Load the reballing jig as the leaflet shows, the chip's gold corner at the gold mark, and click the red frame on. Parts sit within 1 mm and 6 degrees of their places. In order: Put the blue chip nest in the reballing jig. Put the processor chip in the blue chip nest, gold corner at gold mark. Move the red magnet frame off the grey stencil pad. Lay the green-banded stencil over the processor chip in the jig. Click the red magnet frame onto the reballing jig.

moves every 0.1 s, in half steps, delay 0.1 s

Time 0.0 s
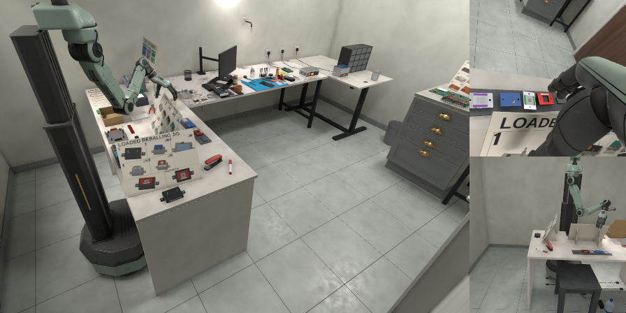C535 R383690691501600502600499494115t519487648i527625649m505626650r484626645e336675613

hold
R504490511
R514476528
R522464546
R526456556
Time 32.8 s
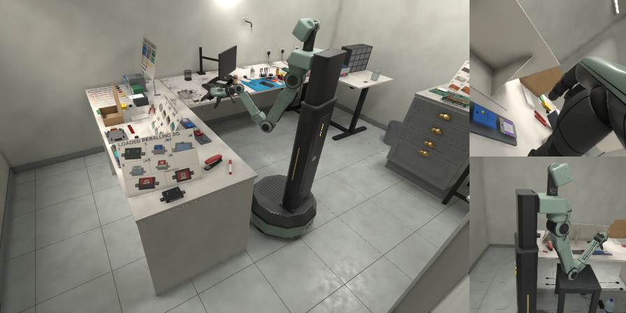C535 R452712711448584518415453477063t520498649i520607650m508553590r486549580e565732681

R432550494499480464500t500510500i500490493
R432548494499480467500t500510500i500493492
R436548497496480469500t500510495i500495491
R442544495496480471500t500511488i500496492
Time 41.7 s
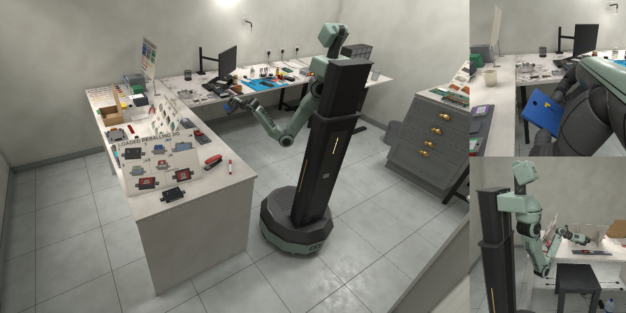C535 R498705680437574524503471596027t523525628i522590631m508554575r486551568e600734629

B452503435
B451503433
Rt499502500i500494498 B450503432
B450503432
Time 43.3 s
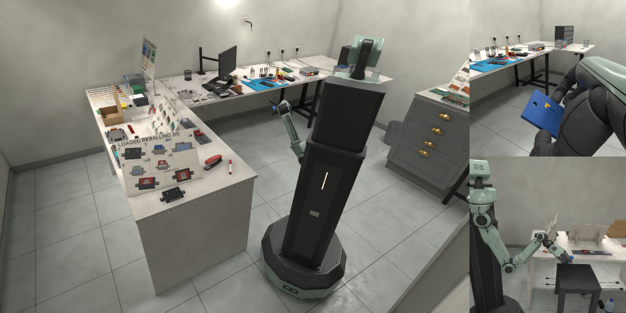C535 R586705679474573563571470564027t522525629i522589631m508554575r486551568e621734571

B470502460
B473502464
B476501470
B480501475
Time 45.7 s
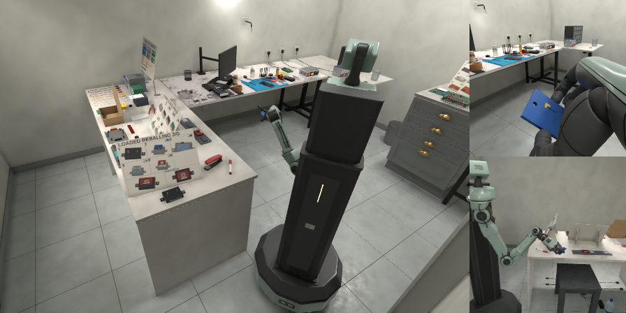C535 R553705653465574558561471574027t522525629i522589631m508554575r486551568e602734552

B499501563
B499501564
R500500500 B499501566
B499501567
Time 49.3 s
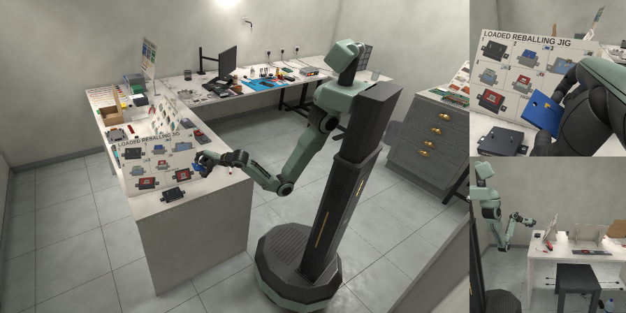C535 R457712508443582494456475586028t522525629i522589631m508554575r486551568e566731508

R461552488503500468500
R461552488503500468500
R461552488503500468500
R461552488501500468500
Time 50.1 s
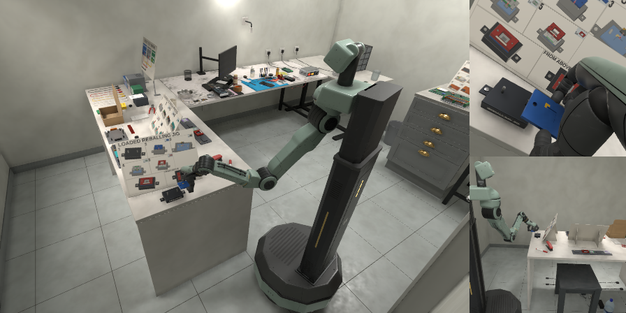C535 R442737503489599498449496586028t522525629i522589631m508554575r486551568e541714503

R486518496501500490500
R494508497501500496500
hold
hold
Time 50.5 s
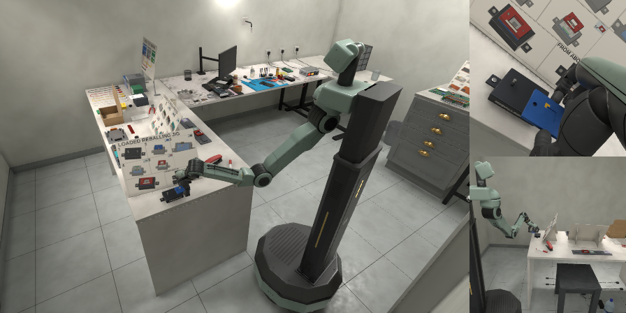C535 R439740502497600498449500586028t522525629i522589631m508554575r486551568e538711502

hold
R481502507500498500500
R458506512500498498500
R441512518
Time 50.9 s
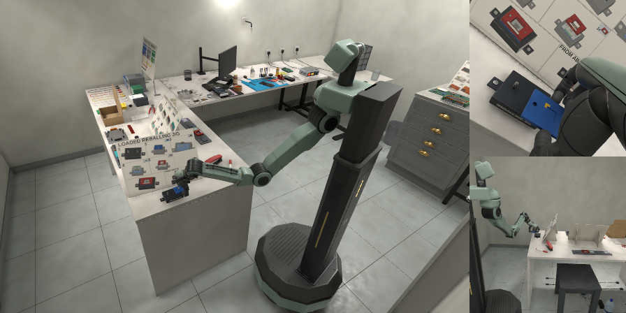C535 R435741503497600499448500586028t522525629i522589631m508554575r486551568e535708503

R435518519502498498500
R454524513
R479524507
R493514503
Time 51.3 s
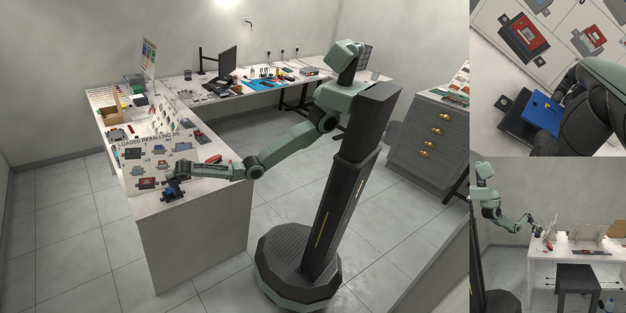C535 R425747506499600500447500585028t522525629i522589631m508554575r486551568e528699503

R498502502
hold
hold
R500500500502500502500
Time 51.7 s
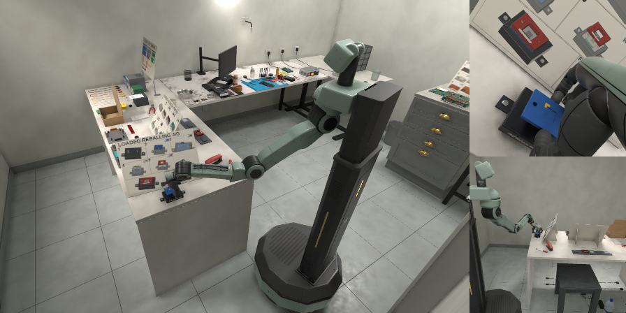C535 R424747507498600500447500585028t522525629i522589631m508554575r486551568e528700503

R500500500505500505500
R500502500505500507500
R500502500503500505500
R499502504
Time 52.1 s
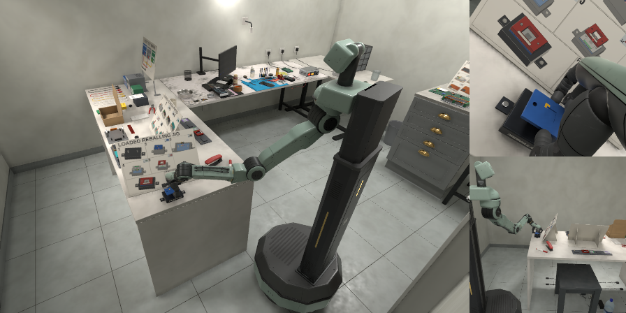C535 R424747507495600503448495585028t522525629i522589631m508554575r486551568e530701503

R499504504
R499506504
R499508504
R500506502
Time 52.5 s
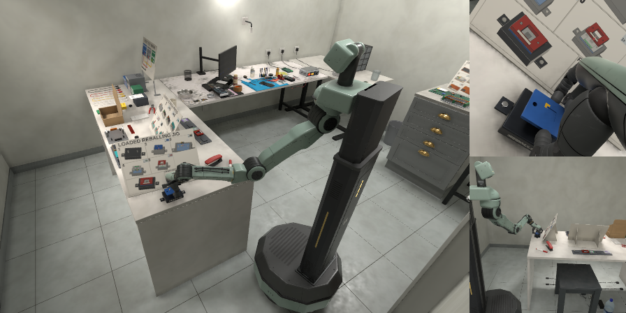C535 R424748507495600503448495585027t522525629i522589630m508554575r486551568e530701503

R500508502
R500508502
R502508502
hold
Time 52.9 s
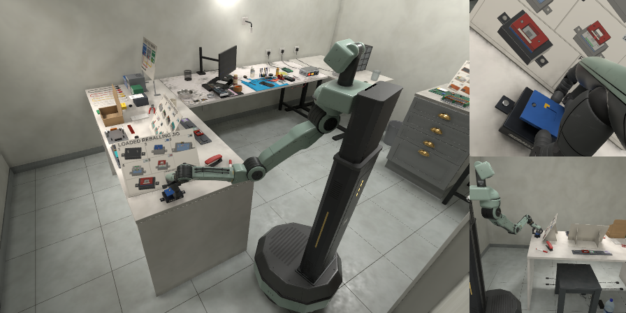C535 R424750507495600503448495585028t522524629i522589630m508554575r486551568e530702503

hold
hold
R500504500
R500506500i501496499
R500502502498500498500t500501500i500499500
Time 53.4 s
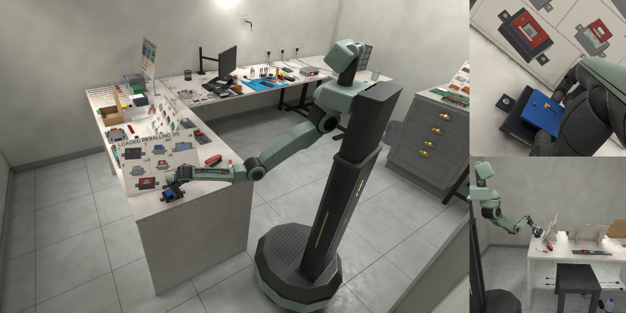C535 R424750507495600503448495585028t522524629i522589630m508554575r486551568e530702503

R500500502499500496500t500499500i500501500
R500498502
Rt500499500i500501500
Rt500499500i500501501
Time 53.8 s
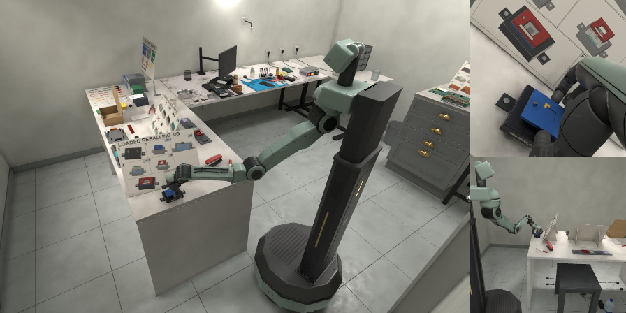C535 R424750507497600502448496585030t522523629i522590631m508554575r486551568e529701503

Rt498497503i499503505
Rt498495506i499504506m500499504r500499503
Rt499495507i499503505m500499507r500499506
Rt498496505i499503503m500501508r500499506
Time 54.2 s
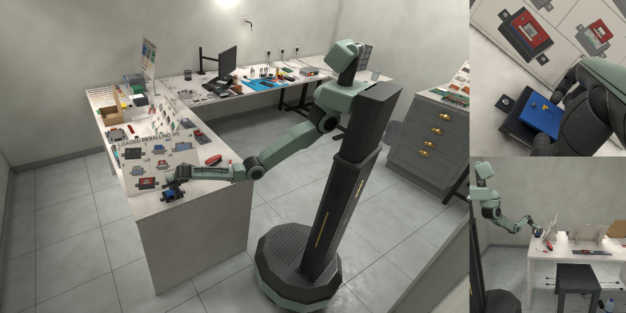C535 R424749508496600502448496585033t521521633i521593636m508553578r486551569e529700503

Rt499495505i499501502m500500507r500499507
R502508498t498495503i499500500m500500507r500499506
R502492498t496494502i500499499m500499505r500499505
R504474499t499499496i500498497m500500503
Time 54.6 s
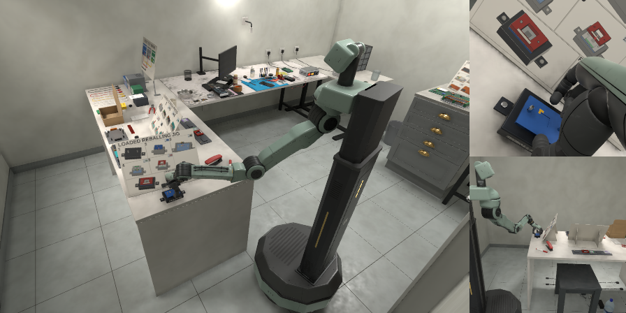C535 R424748508496600502448497585034t520520636i520594638m508553587r487549578e529700503

R517462507501498506500t502507492i501495493
R532462515500500512500t504511493i502492494m500500501
R540468520500500514500t503511496i502491496
R545470523502500516500t501508499i501490499
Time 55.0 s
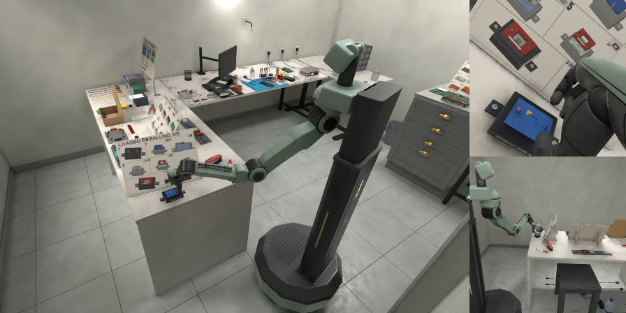C535 R428741510490600502448493585025t521526629i522587631m508553589r487549580e536709505

R551474524501502518500i501490500
R557474527501502520500t500503500i500495500
R562474531501500522500t500504500i500496500
R568472534502500525500t500499500i500499500
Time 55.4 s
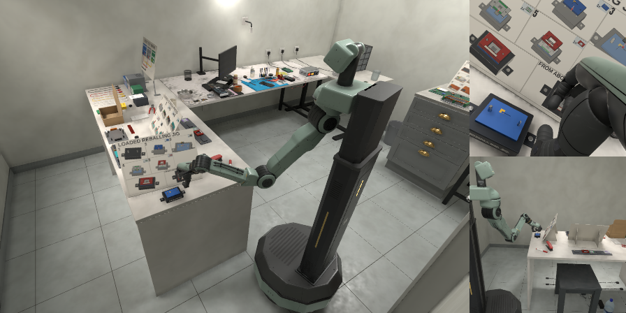C535 R439734516475597503450485585013t522533629i523578631m508553590r487549580e551722509

R573468537502502525500t501499499i501496499m500500498r500500498
R578466544502502527500t500499500i500498500m500499500r500499500
R583466553504502529500t500504500i500499500m500500501
R580466560504502525500m500500501r500500501
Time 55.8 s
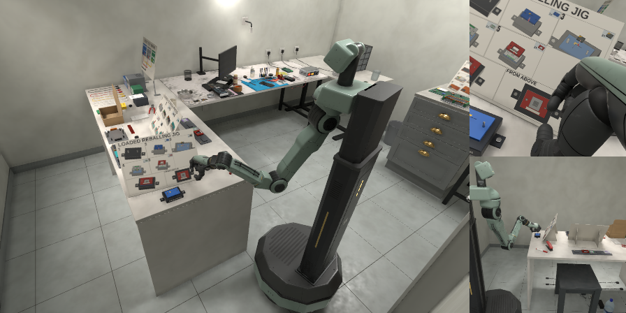C535 R455726525456589504455473585011t522533629i524575630m508552589r487548579e571733515

R575466568505502521500t500501499i500499499
R566468574508502517500t500502499i500496499m500500497r500501497
R559470579508504513500t500502500i500500501m500501500r500500501
R554472585509504509500t500501500i500499500m500501500r500500501
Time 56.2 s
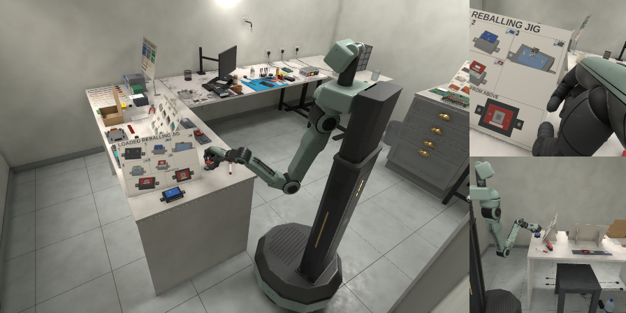C535 R471719541442581509460463584007t522536628i524573630m508552588r487549578e588738521

R547474590511504506500t500501500i500502500m500500502
R541478593512504502500i500501500
R535480594512506498500
R528482595513506496500
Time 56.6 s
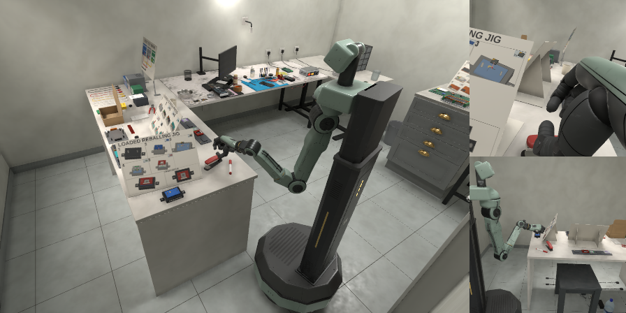C535 R481713561440579516464456582007t522538628i524575630m508552590r487549580e594740524

R524484599511506494500
R518490600509506491500
R509496600508506489500
R499506603506506487500
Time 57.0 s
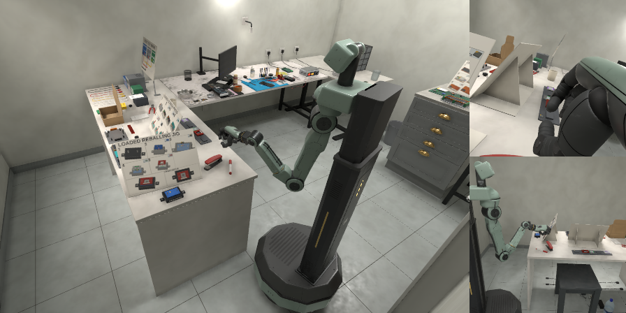C535 R486710584446580524464452580007t522538628i524575631m508552590r487549580e590739529

R491512604502504486500
R481520600498504484500
R472528597494504483500
R461538589491504480500
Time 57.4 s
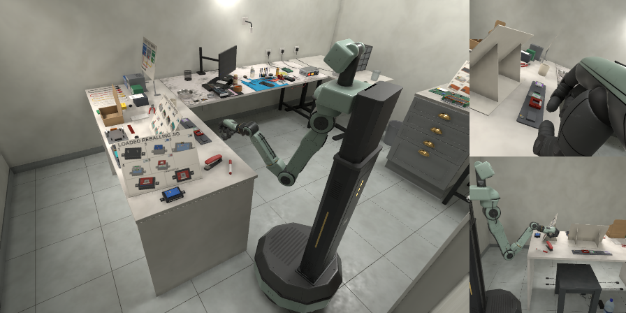C535 R483714606456586525460456581007t522538628i524575631m508552590r487549580e579735540

R453544584487502480500
R448548577485502482500
R447550571485502482500
R447548561487502482500
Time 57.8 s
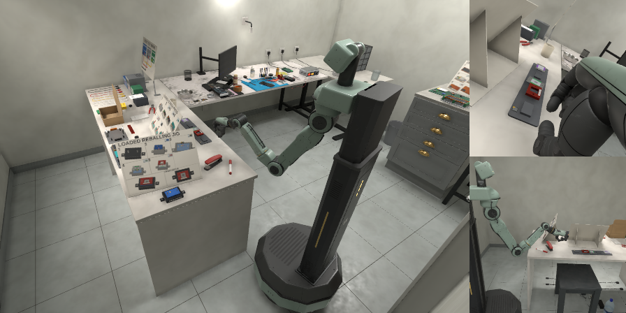C535 R474725625470594516456472585007t522538628i524575631m508552590r487549580e565726553

R447546555487502482500
R450544551486502484500
R455540546488502486500
R460536541490502488500
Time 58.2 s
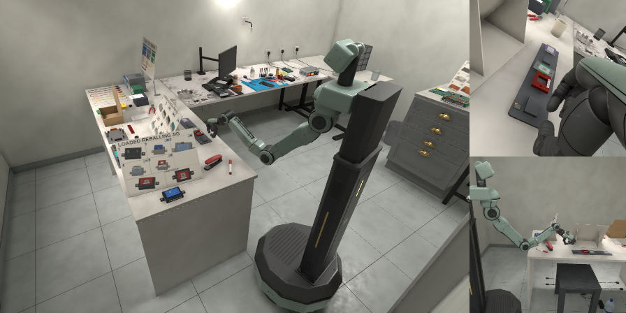C535 R463735637484599505454488588007t522538628i524575631m508552590r487549580e553714564

R465530533491502491500
R470524526493502491500
R482516515
R491506505500500500500
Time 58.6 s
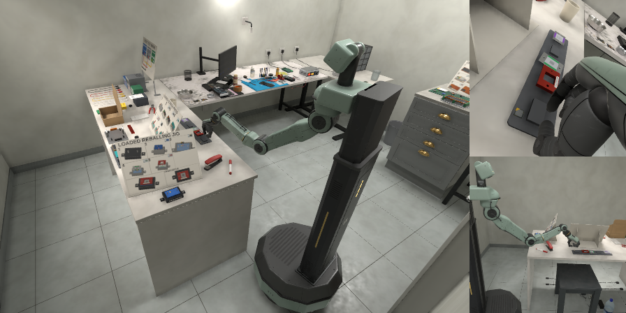C535 R457741644492600498454498589007t522538628i524575631m508552590r487549580e546705570

R496502497500500500500
hold
hold
R490506499500498500500
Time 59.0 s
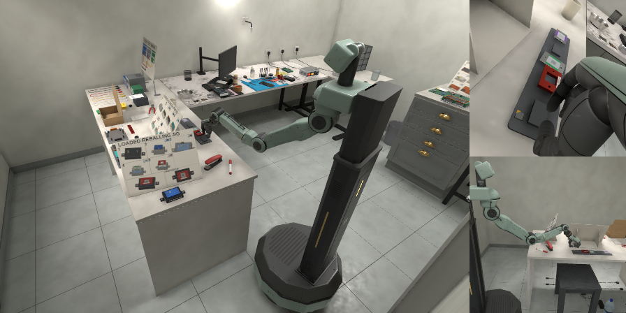C535 R456742644492600498454498589007t522538628i524575631m508552590r487549580e546704570

R478516499500496500500
R468526497500494500500
R462534498500492500500
R468534499502494502500
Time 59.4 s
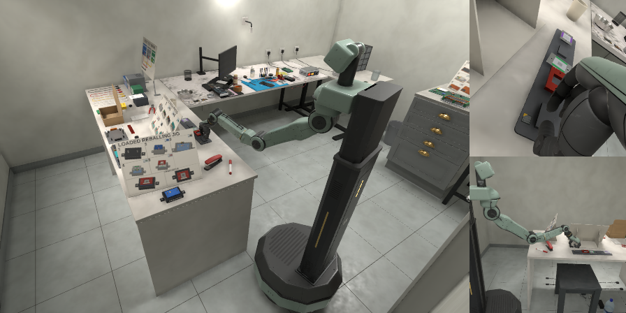C535 R451746644493600497451499587007t522538628i524575631m508552590r487549580e542700571

R484534500502496502500
R496530499
R500524500
R502520500
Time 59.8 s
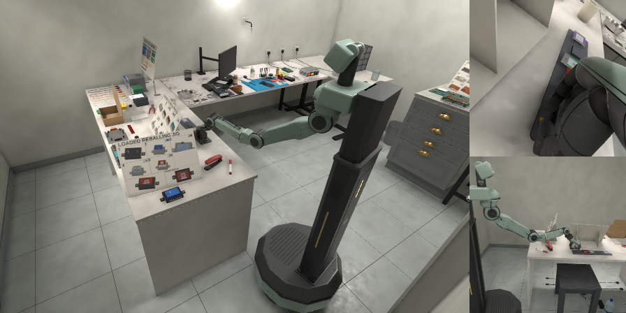C535 R447753644492600498449498586007t522538628i524575631m508552590r487549580e541699571

R502516500
R500510500
Rt500500501
hold
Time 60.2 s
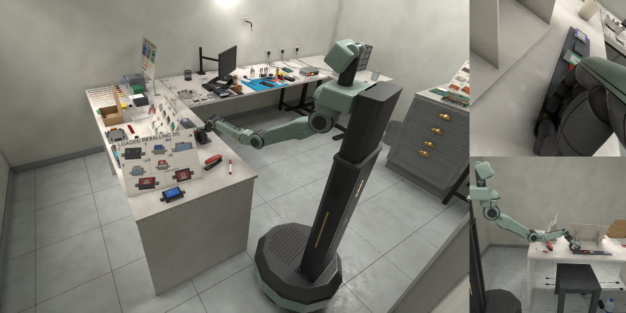C535 R447755644491600498449497586007t522538628i524575630m508552590r487549580e541699571

Rt500501501i500498500
Rt500504501i500496501
hold
Ri500495500
Rt500503500i501495500
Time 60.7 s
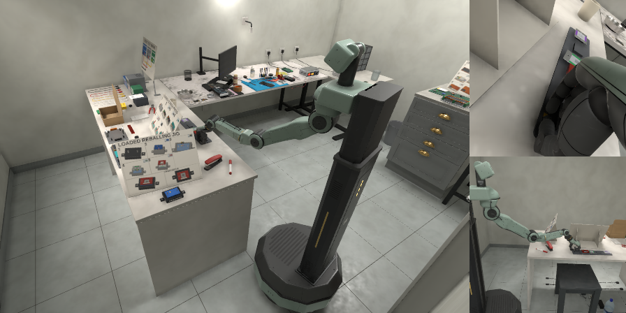C535 R447755644491600498449497586002t522541629i524571631m508552590r487549580e541699571

Ri501495500
Rt500500499i500498499m500500499r500500499
Rt500502498i500496497m500500496r500500496
R502510498
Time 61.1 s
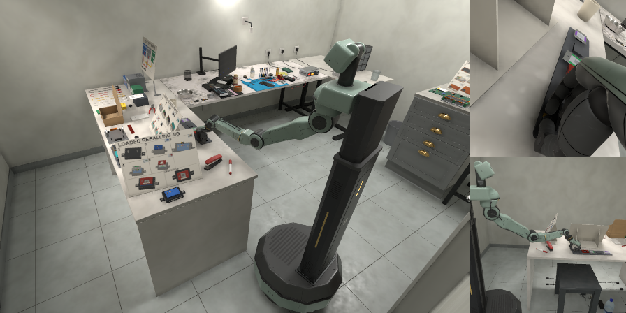C535 R447755644491600498449497586002t522540628i524570631m508552588r487549579e541699571

R502500498t501503499m500500496r500500496
R502490498i501496499m500500496r500500497
R500474500m500500496r500500497
R500462500t500504499m500500496r500500497
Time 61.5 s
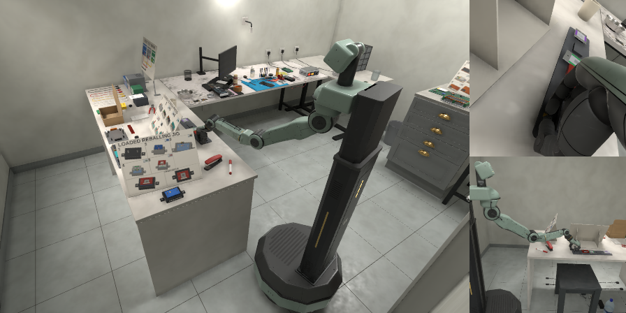C535 R447753644492600498449498586002t523540628i525570631m508553583r487549574e541699571

R500462500m500500496r500501497
R500470500
R500484500i500496498m500501497r500501498
R500496500
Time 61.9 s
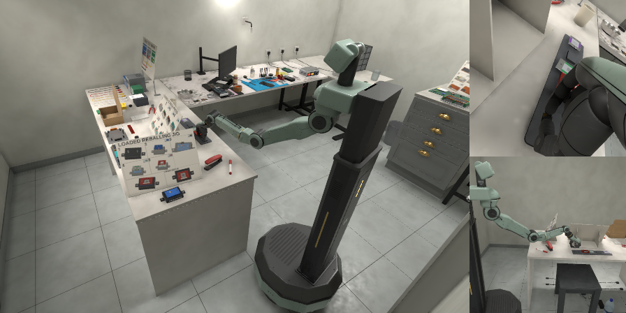C535 R448746644492600498449497586002t522540629i525570631m508553579r487550571e541699571

Rr500501498
hold
R503498496
R514488486503500505500
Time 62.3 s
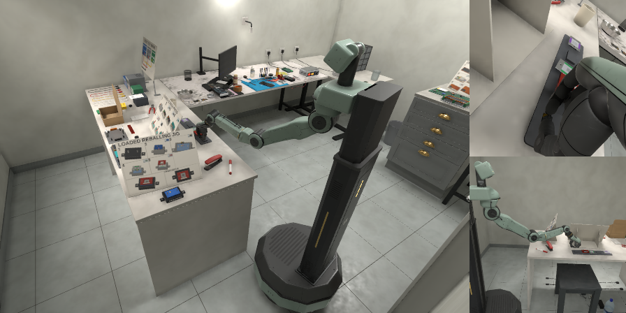C535 R448746644492600498449498586002t522540629i524570631m508554578r486551569e541699571

R528476474507502507500
R535470467509502509500
R538466463508502511500
R540468461508502511500
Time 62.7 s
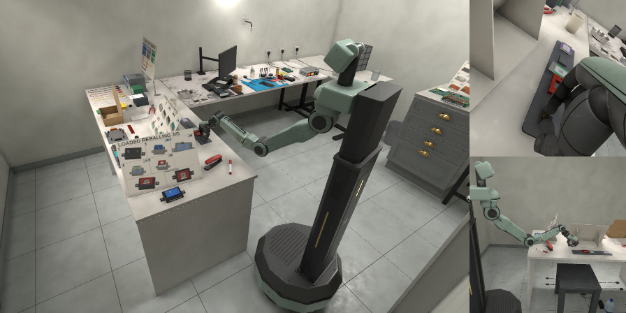C535 R455739637484599505451488586002t522540629i524570631m508554577r486551569e550712564

R543464456508500511500
R548458450510500512500
R552454447512502514500
R557450444512502516500
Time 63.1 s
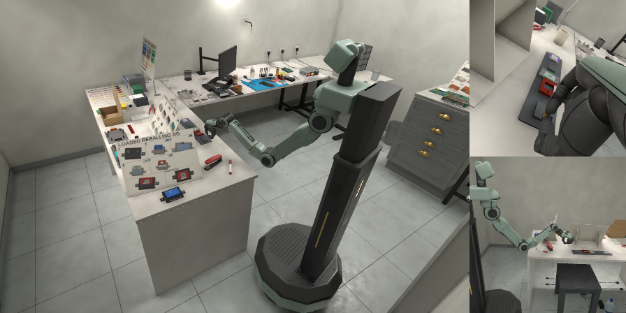C535 R465730627474596514454475585002t522540629i524570631m508554577r486551569e561724554

R560448438512502518500
R561450432512502518500
R557452426512502518500
R548456418510502518500
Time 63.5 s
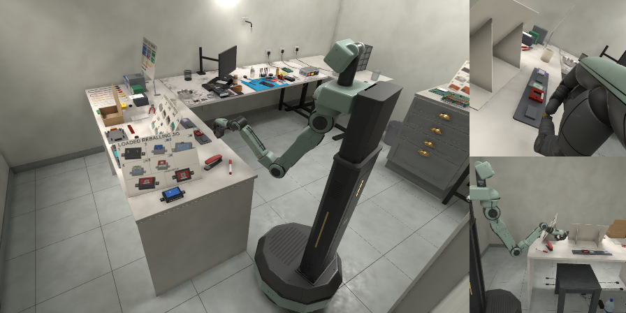C535 R478718613460589523460460583002t522540629i524570631m508554577r486551569e575733542

R542462409506500517500
R532470404504498517500
R521480400500498514500
R509488398496498514500
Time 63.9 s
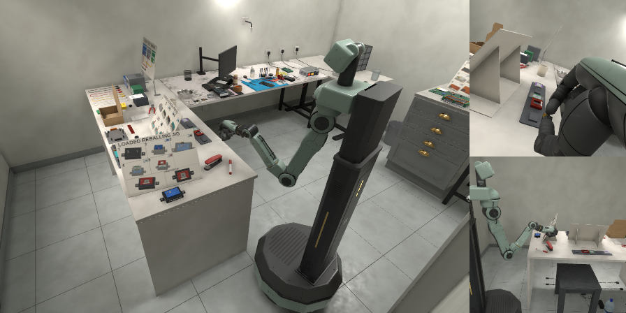C535 R485711592449582526465453581002t522540629i524570631m508554577r486551569e586738531

R499496395494496511500
R491504398493496509500
R483512398489496508500
R474516399487494506500
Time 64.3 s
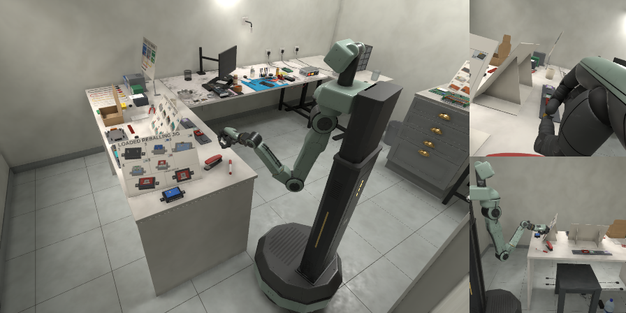C535 R483711569442579521468454583002t522540629i524570631m508554577r486551569e592739525

R468520400487494504500
R461522405488494502500
R457524407486496498500
R450526412487496494500
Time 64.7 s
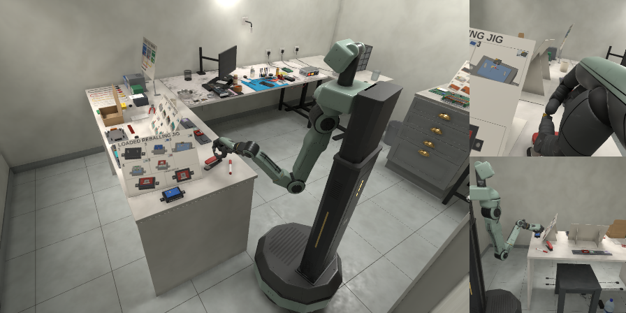C535 R475716547440579512466461586002t522540629i524570631m508554577r486551569e589739522

R444528417489496490500
R437530422490498486500
R430530427490498482500
R425532434491498478500
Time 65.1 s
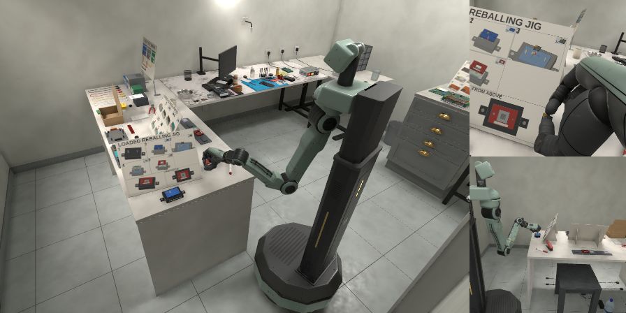C535 R461723529448585506462471588002t522540629i524570631m508554577r486551569e574735516

R420534442494500475500
R422532454496500473500
R427528463496500473500
R434526470496500475500
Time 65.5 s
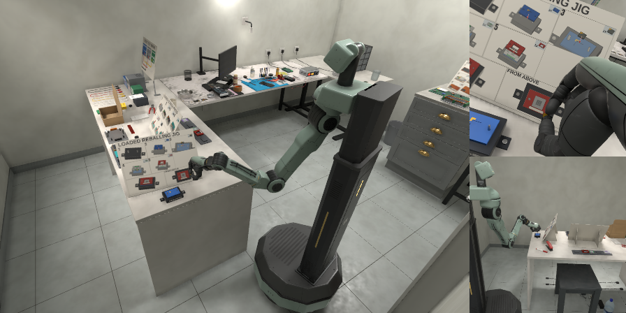C535 R445731518467594503458483589002t522540629i524570631m508554577r486551569e554724510

R439524473497500479500t501505498i501497499
R443522475497500479500
R445522476497500481500
R452522481498500484500
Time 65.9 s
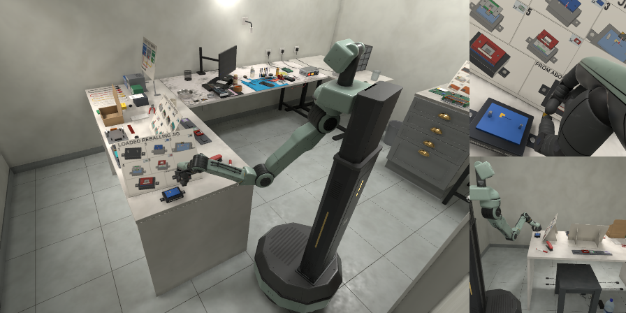C535 R432736512483599501456492589002t523541629i525570631m508554577r486551569e538711506

R458522484498500486500
R460522484498500488500
R468524485499500490500
R479528491499500494500
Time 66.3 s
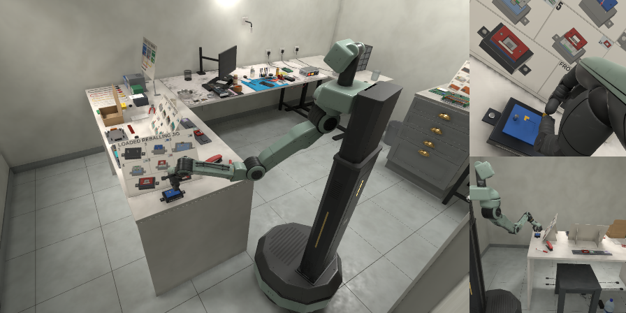C535 R424743508495600501456497590002t523541629i525570631m508554577r486551569e527698503

R488526496498500498500
R496514499
hold
R500500500500500500500
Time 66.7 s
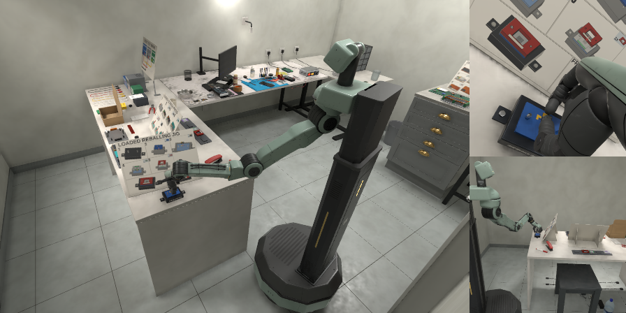C535 R423745507496600500456498590002t523541629i525570631m508554577r486551569e526696503

hold
hold
R502510500
R502520500500502500500
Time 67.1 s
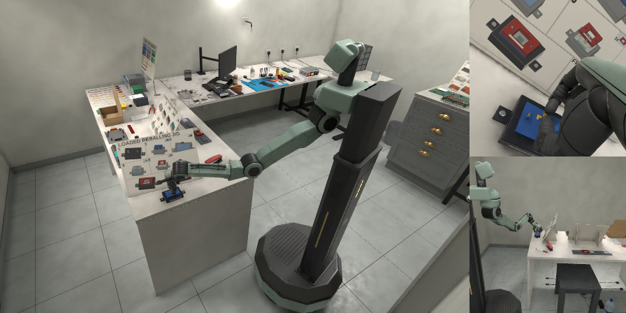C535 R423746508496600500456498590002t523541629i525570631m508554577r486551569e526696503

R502520500
R500514500t500503498
R500508500t500501499i500499499
Rt500499500i500501500
